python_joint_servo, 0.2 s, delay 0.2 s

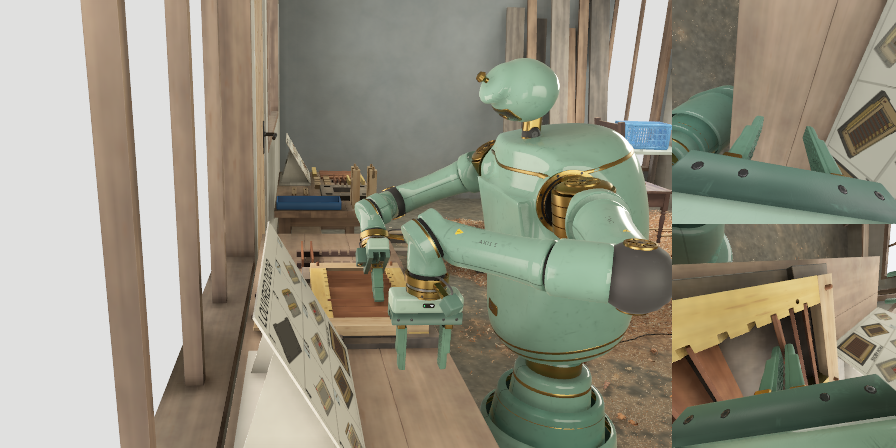R joints 70 35 -71 118 96 -73 95, 423 8 47, -1 64 -77, -1 77 64, 5. L joints 93 81 -83 127 122 -108 -10, 399 362 84, 0 0 -100, 100 1 0, 56. Torso joints 230. Base. Camera 598 1220 553, -6 -96 -27, -100 6 2
right.servo_j([1.216, 0.605, -1.247, 2.060, 1.678, -1.281, 1.651])
right.gripper.move(0.005)
left.servo_j([1.625, 1.419, -1.441, 2.209, 2.132, -1.889, -0.169])
left.gripper.move(0.056)
torso.move(0.230)
base.move(0.000, 0.000, 0.000)

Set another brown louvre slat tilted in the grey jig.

right.servo_j([1.207, 0.596, -1.252, 2.053, 1.659, -1.275, 1.651])
right.gripper.move(0.000)
left.servo_j([1.624, 1.419, -1.441, 2.208, 2.132, -1.888, -0.170])
